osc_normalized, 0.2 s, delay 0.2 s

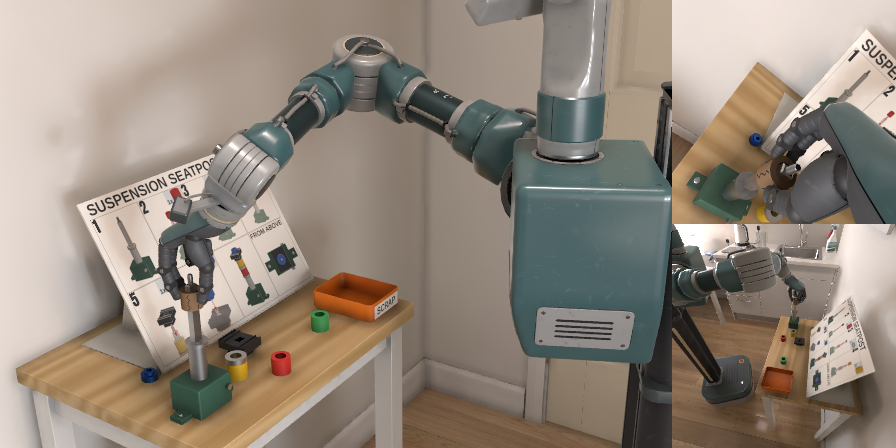R 556 -67 948, 0 -1 -100, 91 -41 1, 25, tips 15 25 124, 24 65 125, 6 66 125, -10 40 60, -21 39 55. Base. Camera 137 979 1469, 18 -92 -36, -98 -18 -3

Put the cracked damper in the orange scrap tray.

[-0.024, -0.051, 0.153, 0.000, 0.000, 0.000, 0.79, 0.000, 0.000, 0.000, 0.000, 0.000, 0.000, 0.000, 0.000, 0.000, 0.000, 0.006, -0.005, -0.002, 0.004, -0.008, 0.000, 0.000, 0.000]
